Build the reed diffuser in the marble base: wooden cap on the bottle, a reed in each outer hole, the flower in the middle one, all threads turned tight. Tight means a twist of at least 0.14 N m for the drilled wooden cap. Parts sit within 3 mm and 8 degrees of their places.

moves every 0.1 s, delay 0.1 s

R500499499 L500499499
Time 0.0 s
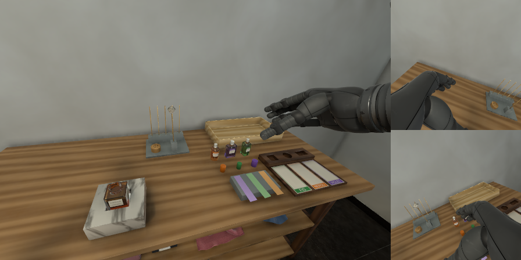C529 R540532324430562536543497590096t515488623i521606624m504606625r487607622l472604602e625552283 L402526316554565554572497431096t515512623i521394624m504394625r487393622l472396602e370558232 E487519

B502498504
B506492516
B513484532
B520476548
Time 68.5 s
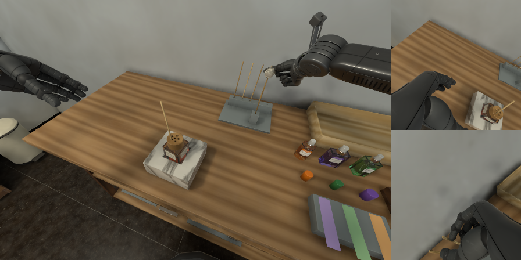C546 R577568393451555568587532538009t520513625i520539614m505534593r490540566l479540559e617531283 L435548323576564493522464409096t515512623i521394624m504394625r487393622l472396602e372562254 E496536

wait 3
R500499499
hold
hold
R501498503
R502498507
hold
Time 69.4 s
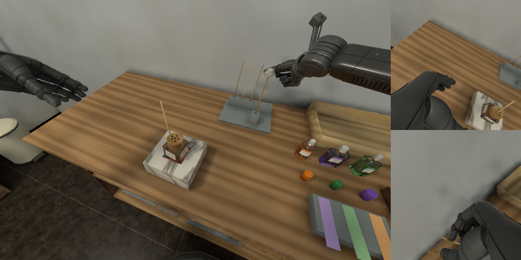C546 R577568394451555568587532538009t520513625i520539614m505534593r490540566l479540559e616531283 L435548323576564493522464409096t515512623i521394624m504394625r487393622l472396602e372562254 E496536

R500499502
hold
R500498499
hold
Rt500516500
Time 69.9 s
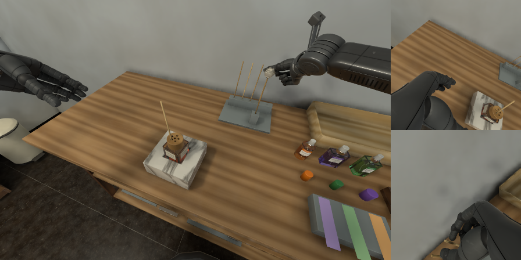C546 R577568396451555568587532538009t520513625i520539614m505534593r490540566l479540559e615531284 L435548323576564493522464409096t515512623i521394624m504394625r487393622l472396602e372562254 E496536

hold
hold
hold
Rt500504499i500500499
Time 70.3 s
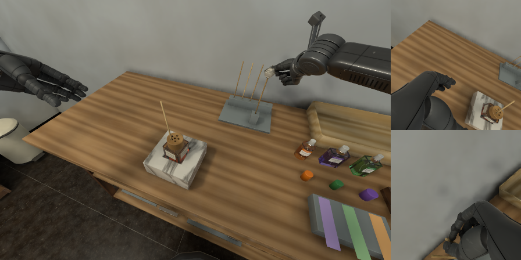C546 R577568396451555568587532538000t520526625i520540614m505534593r490540566l479540559e615531284 L435548323576564493522464409096t515512623i521394624m504394625r487393622l472396602e372562254 E496536

Rt499506499
Rt499507498i500499498
Ri499497498
Rt499504499
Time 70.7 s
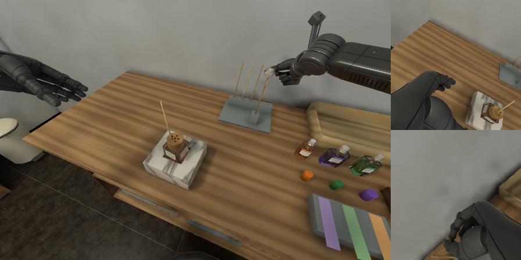C546 R577568396451555568587532538000t519529624i521541614m505534593r490540566l479540559e615531284 L435548323576564493522464409096t515512623i521394624m504394625r487393622l472396602e372562254 E496536

Rt499502500i498495498
hold
hold
hold
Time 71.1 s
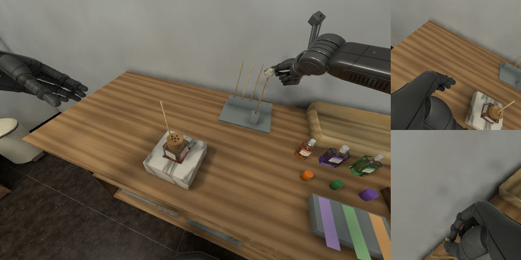C546 R577568396451555568587532538000t519526625i520538614m505534593r490540566l479540559e615531284 L435548323576564493522464409096t515512623i521394624m504394625r487393622l472396602e372562254 E496536

R500493499
R500485499
R500476499
R500472499
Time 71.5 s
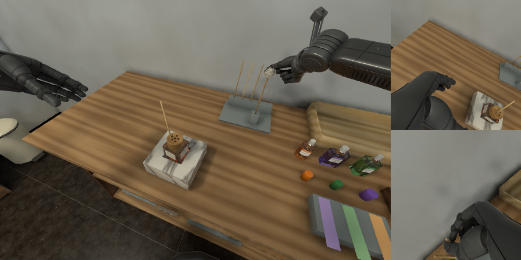C546 R577564396451555568587532538000t518526625i520538613m505534593r490540566l479540559e615530284 L435548323576564493522464409096t515512623i521394624m504394625r487393622l472396602e372562254 E496536

R501474500
R500478500
R500488499e497493500
hold
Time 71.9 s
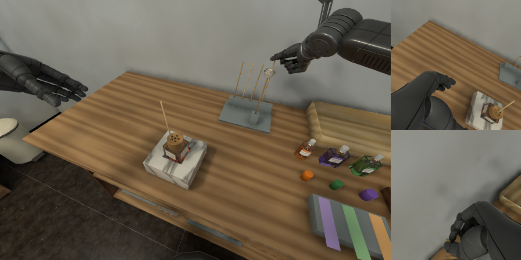C546 R577556396451555568587532538000t518526625i520538613m505534593r490540566l479540559e614528284 L435548323576564493522464409096t515512623i521394624m504394625r487393622l472396602e372562254 E496536

R501498499
hold
hold
R493496495500498500500
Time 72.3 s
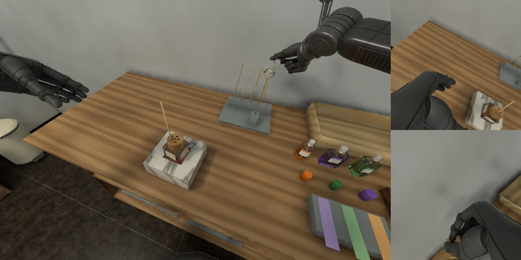C546 R577556396451555568587532538000t518526625i520538613m505534593r490540566l479540559e614527284 L435548323576564493522464409096t515512623i521394624m504394625r487393622l472396602e372562254 E496536

R485492490500496500500
R474485483500493499500
R465481478500490499500
R458479473500487498500e500488493
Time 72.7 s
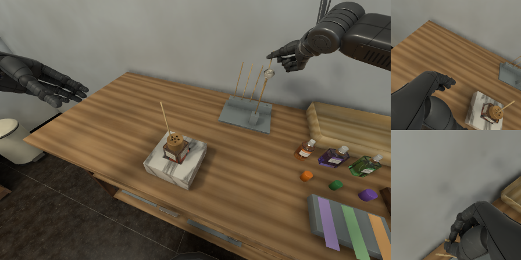C546 R570553392447555564585531543000t518526625i520538613m505534593r490540566l479540559e614527283 L435548323576564493522464409096t515512623i521394624m504394625r487393622l472396602e371562254 E496536

R456479470500486498500
R455481467500486498500
R456482466500487499500
R457484465500487499500
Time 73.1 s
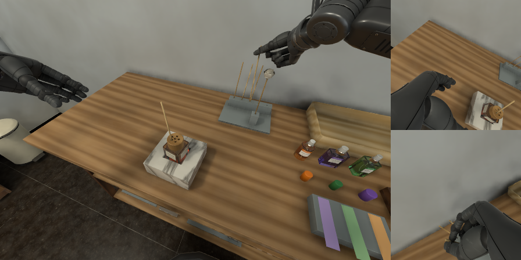C546 R551545378437557553575529559000t518526625i520538613m505534593r490540566l479540559e615522280 L435548323576564493522464409096t515512623i521394624m504394625r487393622l472396602e372562254 E496536

R457485465499486498500e496489497
R456487464499486498500e494487498
R455489464500486498500e493487499
R455491464500487499500e492489501
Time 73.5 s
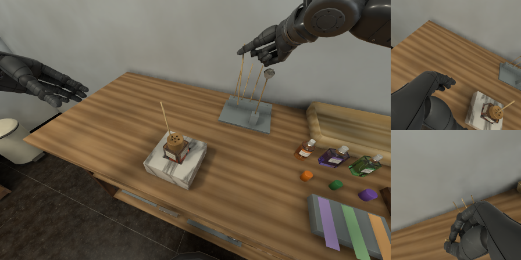C546 R533540365430559541564527571000t518526625i520538613m505534593r490540566l479540559e613518279 L435548323576564493522464409096t515512623i521394624m504394625r487393622l472396602e372562254 E496536

R456493464500486499500
R456495464499486499500
R456496464499486498500
R455496463499487498500e484487506
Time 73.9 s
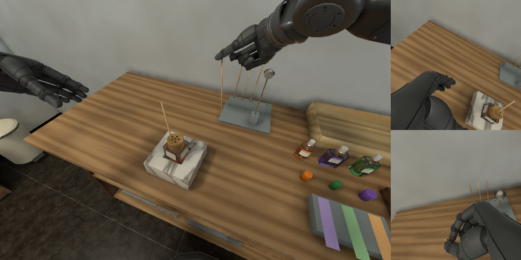C546 R516538350425560527551527582000t518526625i520538613m505534593r490540566l479540559e609514281 L435548323576564493522464409096t515512623i521394624m504394625r487393622l472396602e372562254 E496536

R455496463500487498500e482485505
R455496463500486499500e482486505
R456497464500486499500
R461498468500488499500
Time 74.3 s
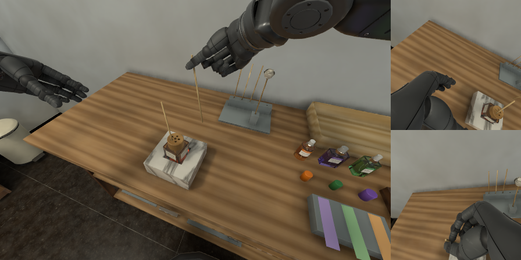C546 R498537336423562513536526590000t518526625i520538613m505534593r490540566l479540559e601508283 L435548323576564493522464409096t515512623i521394624m504394625r487393622l472396602e372562254 E496536

R466500472500490499500
R472502476
R477503479
R481504483e483489501
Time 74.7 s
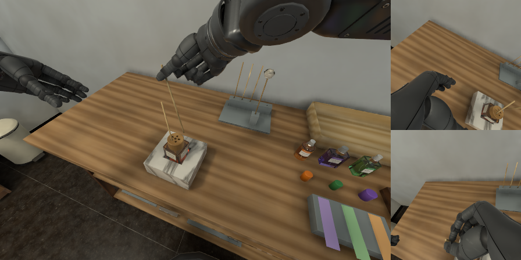C546 R486538326423563507529525592000t518526625i520538613m505534593r490540566l479540559e594505286 L435548323576564493522464409096t515512623i521394624m504394625r487393622l472396602e372562254 E496536

R485504486
R491503491
hold
hold
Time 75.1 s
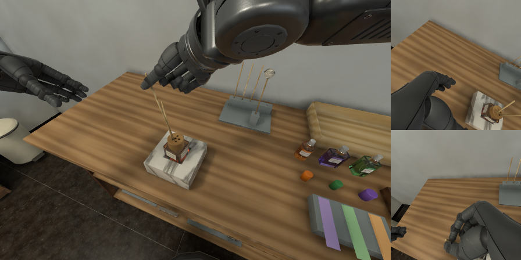C546 R481540322423563507529525592000t518526625i520538613m505534593r490540566l479540559e590502286 L435548323576564493522464409096t515512623i521394624m504394625r487393622l472396602e372562255 E496536

hold
hold
hold
R502499499
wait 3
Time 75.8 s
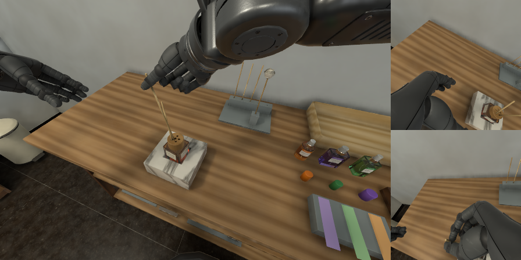C546 R482540322423563507528525592000t518526625i520538613m505534593r490540566l479540559e590502286 L435548323576564493522464409096t515512623i521394624m504394625r487393622l472396602e372562254 E496536

R502499499
R503499499
R503500499
R503502500
R502503500
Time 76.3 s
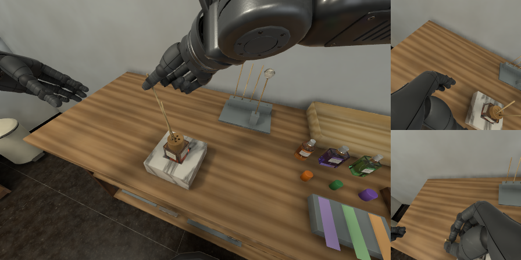C546 R482540322423563507528525592000t518526625i520538613m505534593r490540566l479540559e590503286 L435548323576564493522464409096t515512623i521394624m504394625r487393622l472396602e372562254 E496536

R502503500
R502504499
R502504499
R502503499
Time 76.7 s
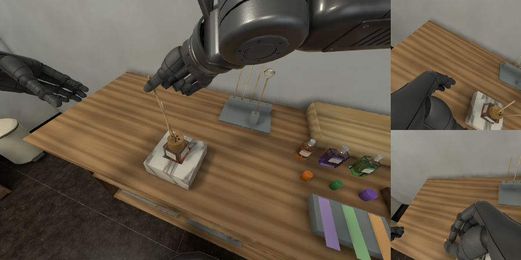C546 R483541323423563507529525592000t518526625i520538613m505534593r490540566l479540559e591503286 L435548323576564493522464409096t515512623i521394624m504394625r487393622l472396602e372562254 E496536

hold
hold
hold
R501504499
R502510499
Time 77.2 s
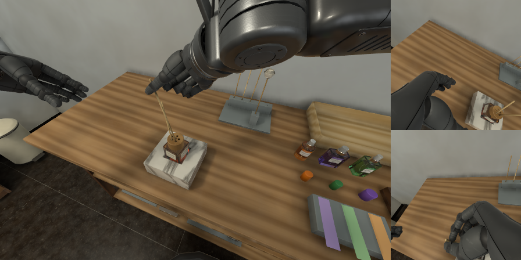C546 R483542323423563507529525592000t518526625i520538613m505534593r490540566l479540559e591504287 L435548323576564493522464409096t515512623i521394624m504394625r487393622l472396602e372562254 E496536

R504520500
R506527500
R507532501e503511507
R507532501e503511507
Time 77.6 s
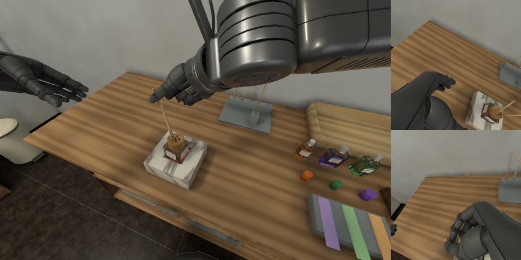C546 R484551323423563506528525592000t518526625i520538613m505534593r490540566l479540559e592508289 L435548323576564493522464409096t515512623i521394624m504394625r487393622l472396602e372562255 E496536

R506526500
R505519499
R503510500
hold
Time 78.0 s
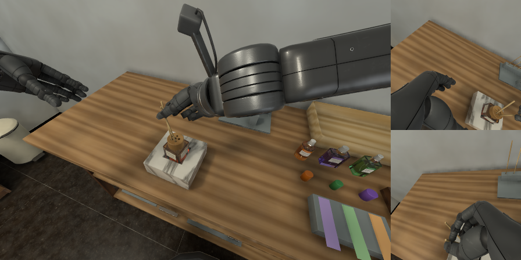C546 R486561323423563507528525592000t518526625i520538613m505534593r490540566l479540559e593511291 L435548323576564493522464409096t515512623i521394624m504394625r487393622l472396602e372562254 E496536

R501499499
hold
hold
Rt505484500i501503501
Rt509477499i501504501
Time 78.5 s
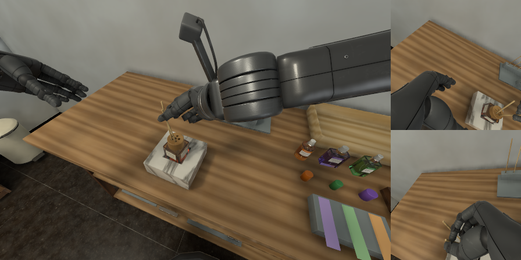C546 R486561323423563507528525592000t518526625i520538613m505534593r490540566l479540559e593511291 L435548323576564493522464409096t515512623i521394624m504394625r487393622l472396602e372562254 E496536

Rt510479498
Rt500490498i500501500
Rt494503500i499498500
Rt493507501
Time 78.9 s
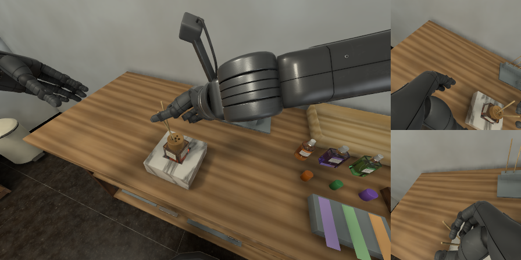C546 R486561323423563507529525592018t525504624i521542614m505534593r490540566l479540559e593511291 L435548323576564493522464409096t515512623i521394624m504394625r487393622l472396602e372562254 E496536

Rt496507501
hold
Rt500502500
hold
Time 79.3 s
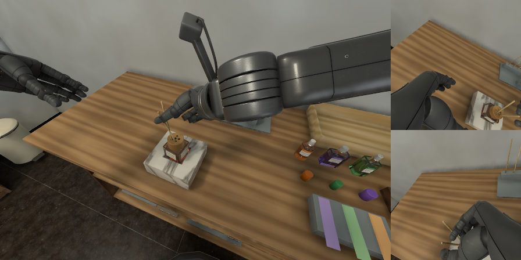C546 R486561323423563507529525592009t520512625i520540614m505534593r490540566l479540559e593511291 L435548323576564493522464409096t515512623i521394624m504394625r487393622l472396602e372562254 E496536

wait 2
R507493495
R514486493
R525480499500502501500
R533479510500505501500e528501481
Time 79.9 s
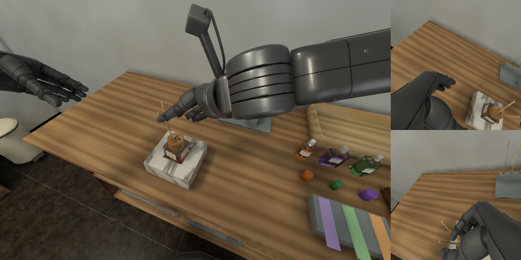C546 R490557322423563507529525592009t520512625i520540614m505534593r490540566l479540559e598511288 L435548323576564493522464409096t515512623i521394624m504394625r487393622l472396602e372562254 E496536

R541480523499508502500e531505480
R545482531499509502500e530509481
R547483536500510502500e529513483
R547484537500510502500e524513485
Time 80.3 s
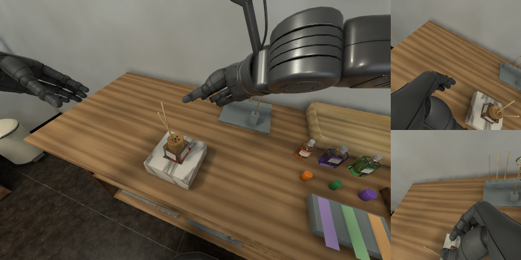C546 R506551334422561515539527588009t520512625i520540614m505534593r490540566l479540559e609514281 L435548323576564493522464409096t515512623i521394624m504394625r487393622l472396602e372562255 E496536

R547484537500510502500e520512487
R547486537499510502500e517512489
R548490537500511502500e515512491
R549494538500511502500e512512493
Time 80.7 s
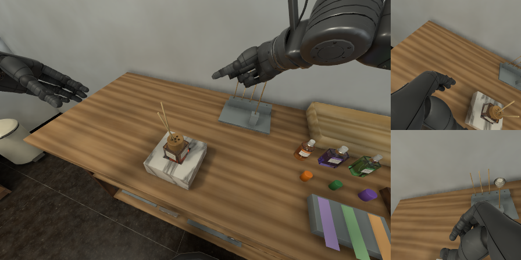C546 R524545349423559525549529582009t520512625i520540614m505534593r490540566l479540559e616519276 L435548323576564493522464409096t515512623i521394624m504394625r487393622l472396602e372562254 E496536

R549497538500511502500e510511495
R548500538499511502500e508511497
R547503538500511502500e506511499
R547507538500511502500e505512501
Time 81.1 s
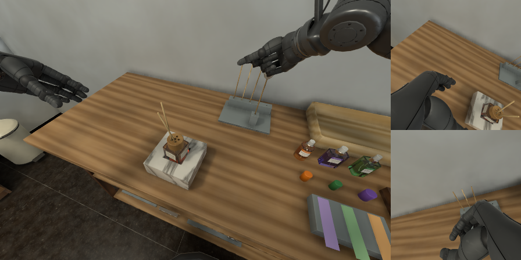C546 R543545364426557535560531574009t520512625i520540614m505534593r490540566l479540559e620523275 L435548323576564493522464409096t515512623i521394624m504394625r487393622l472396602e372562254 E496536

R547510537500511502500e503511503
R547511537500511502500e502509503
R547514537500511502500e500510506
R545515537500510502500e497508509
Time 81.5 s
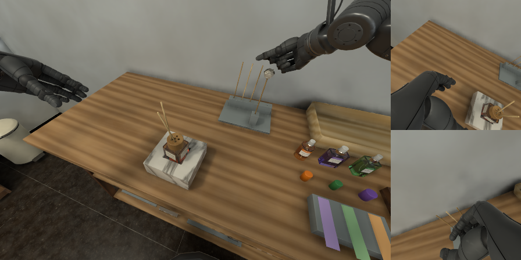C546 R561550380430555545568533565009t520512625i520540614m505534593r490540566l479540559e620527276 L435548323576564493522464409096t515512623i521394624m504394625r487393622l472396602e372562254 E496536

R535523536500508502500e494508512
R523531534500506502500
R508535528500504501500
R499531521
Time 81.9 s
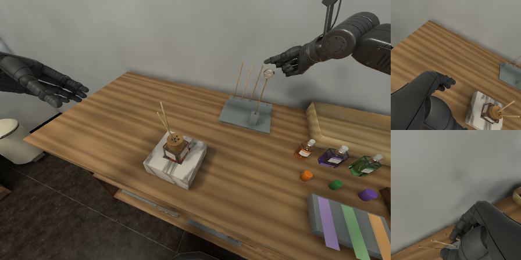C546 R571561393433554551573536559009t520512625i520540614m505534593r490540566l479540559e617531282 L435548323576564493522464409096t515512623i521394624m504394625r487393622l472396602e371562254 E496536

R494523515
R494515512
R495506508
R498502503
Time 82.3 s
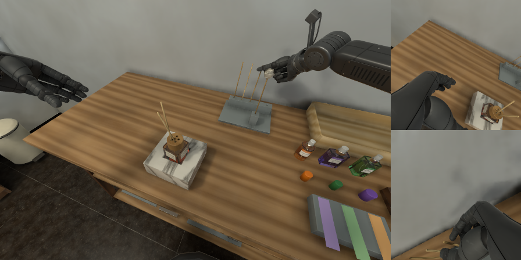C546 R569569399433554551573535558009t520512625i520540614m505534593r490540566l479540559e614534287 L435548323576564493522464409096t515512623i521394624m504394625r487393622l472396602e372562254 E496536

hold
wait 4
R499498499
hold
hold
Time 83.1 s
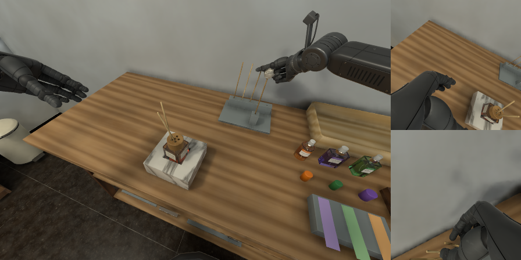C546 R569569399433554551573535558009t520512625i520540614m505534593r490540566l479540559e614534287 L435548323576564493522464409096t515512623i521394624m504394625r487393622l472396602e372562254 E496536

hold
Rt500514500
Rt500516500
hold
hold
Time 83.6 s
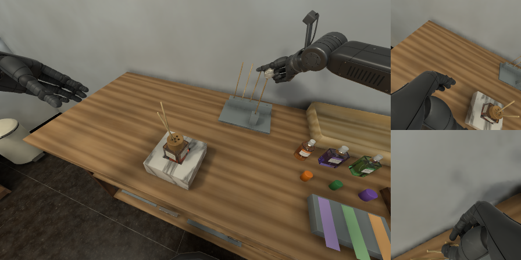C546 R569569399433554551573535558000t520525625i520540614m505534593r490540566l479540559e614534287 L435548323576564493522464409096t515512623i521394624m504394625r487393622l472396602e372562254 E496536

Rt499504499i500500499
Rt499506499i500499498
Rt498508499
Rt499508499i500497498
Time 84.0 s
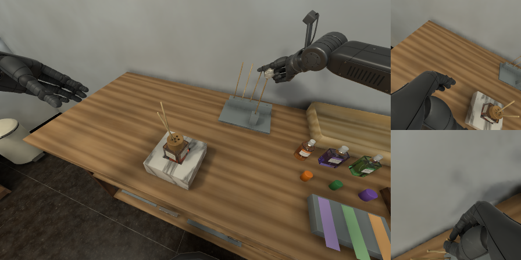C546 R569569399433554551573535558000t519527625i520541614m505534594r490540566l479540559e614534287 L435548323576564493522464409096t515512623i521394624m504394625r487393622l472396602e372562254 E496536

Ri500496498
Rt500505499i500495497
hold
hold
hold
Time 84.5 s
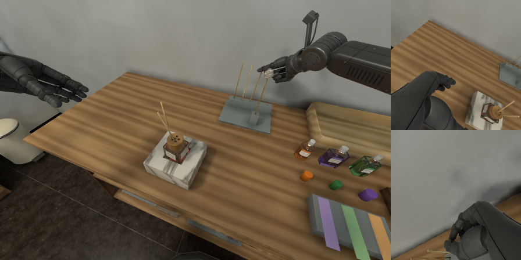C546 R569569399433554551573535558000t519528625i520540614m505534593r490540566l479540559e614534287 L435548323576564493522464409096t515512623i521394624m504394625r487393622l472396602e372562254 E496536

R500493499
R501485499
R501475499
R501472498e497489498
R500474498
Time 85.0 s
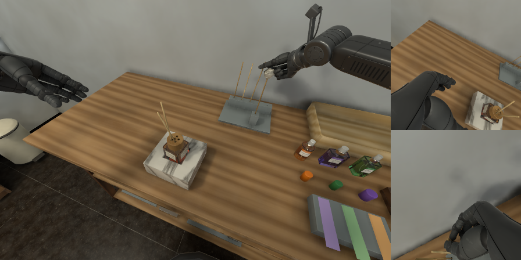C546 R569563399433554551573535558000t518528625i520540614m505534593r490540566l479540559e613531286 L435548323576564493522464409096t515512623i521394624m504394625r487393622l472396602e372562254 E496536

R500479499
R500488499
hold
hold
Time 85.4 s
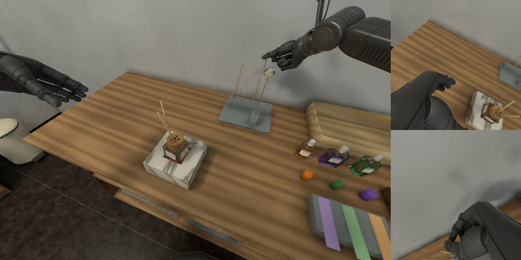C546 R569556399433554551573535558000t518528625i520540613m505534593r490540566l479540559e613529286 L435548323576564493522464409096t515512623i521394624m504394625r487393622l472396602e372562254 E496536

R494494495500498500500
R486489489500496501500
R474482481500493502500
R465478475500491502500
